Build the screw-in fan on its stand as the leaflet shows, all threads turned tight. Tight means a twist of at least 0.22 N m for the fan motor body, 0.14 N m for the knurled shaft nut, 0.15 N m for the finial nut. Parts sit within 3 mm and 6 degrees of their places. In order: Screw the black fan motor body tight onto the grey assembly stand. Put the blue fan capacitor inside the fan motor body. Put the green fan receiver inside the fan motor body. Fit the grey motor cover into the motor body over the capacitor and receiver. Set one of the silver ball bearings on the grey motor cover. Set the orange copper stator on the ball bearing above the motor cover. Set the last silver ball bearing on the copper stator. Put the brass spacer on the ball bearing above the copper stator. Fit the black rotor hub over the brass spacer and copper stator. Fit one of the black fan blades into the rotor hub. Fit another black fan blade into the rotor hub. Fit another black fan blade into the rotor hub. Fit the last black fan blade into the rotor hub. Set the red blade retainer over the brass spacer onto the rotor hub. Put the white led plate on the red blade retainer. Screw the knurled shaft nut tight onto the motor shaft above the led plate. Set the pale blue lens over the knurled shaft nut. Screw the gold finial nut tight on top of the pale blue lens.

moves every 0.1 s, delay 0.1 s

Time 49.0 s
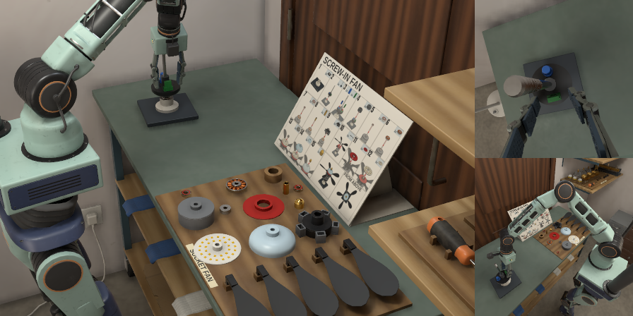C533 R442751743490596525594501534066e448635652

R501500500500500500528
hold
hold
R500499500
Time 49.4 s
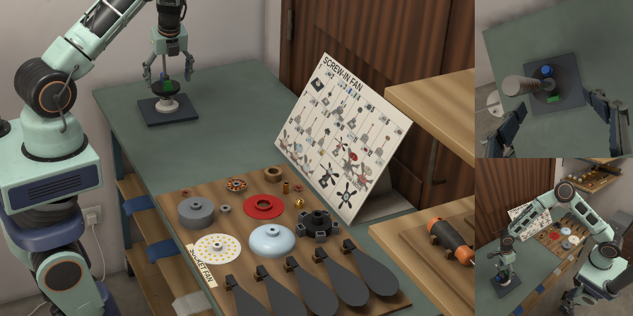C533 R443751743490596525594501534108e449635652

R500493499
R500485496500501500500
R502478486501502500500
R505477473501502500500
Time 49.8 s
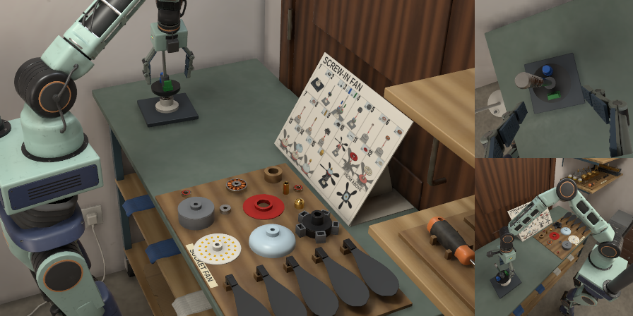C533 R443746742491596526594500533108e448633650

R509487457501504500500
R511500445501505501500
R512506440502506501500
R512506440502506501500
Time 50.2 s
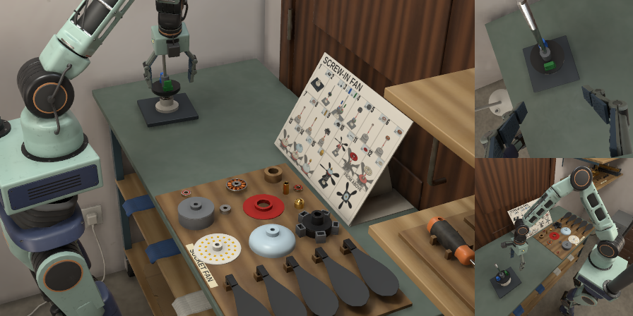C533 R447742722492595529596500526108e447622635

R512506441501505501500
R512506440501505501500
R512506441501506501500
R512506441501505501500
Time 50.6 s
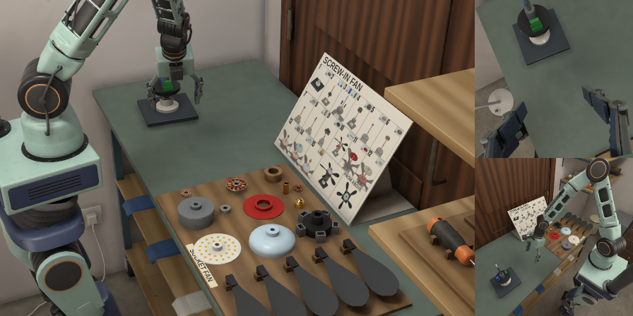C533 R452744695495594533598499518108e445614616

R512506440501505501500e498497451
R512505440502506501500e495499449
R512505439502506500500e492501448
R512506440501506500500
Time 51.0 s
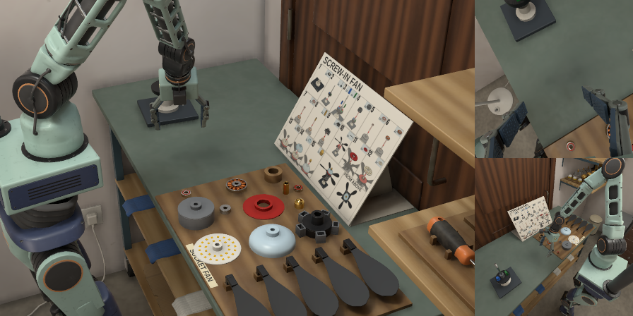C533 R458747669497593536600500509108e443612595

R512506441501506501500
R511506441502506501500
R512505441502506500500
R512505440501506500500
